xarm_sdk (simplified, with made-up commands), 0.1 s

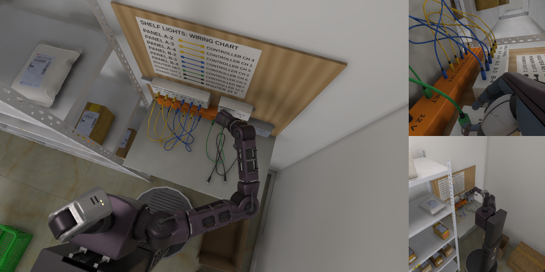R 579 -241 1085, 63 0 -78, 4 100 3, 12, tips 12 22 104, 13 57 105, 5 36 62, -8 35 54, -18 33 50. Base. Camera 170 -274 1977, 31 10 -94, 31 -95 1
arm.set_servo_cartesian([578.9, -240.8, 1084.6, 177.9, 38.9, 176.4])
arm.set_gripper_position(130)
arm.move_thumb(12.4, 21.7, 104.2)
arm.move_index(12.8, 57.0, 105.5)
arm.move_middle(5.3, 36.2, 61.7)
arm.move_ring(-8.3, 34.6, 54.4)
arm.move_little(-18.1, 32.9, 49.5)
base.move(0.0, 0.0, 0.0)

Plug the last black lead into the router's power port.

arm.set_servo_cartesian([568.3, -241.4, 1089.9, 178.1, 36.9, 176.3])
arm.set_gripper_position(134)
arm.move_thumb(12.3, 21.8, 104.2)
arm.move_index(12.5, 57.3, 105.9)
arm.move_middle(5.2, 36.3, 62.2)
arm.move_ring(-8.3, 33.6, 55.4)
arm.move_little(-18.0, 32.5, 49.5)
base.move(0.1, 0.0, 0.0)
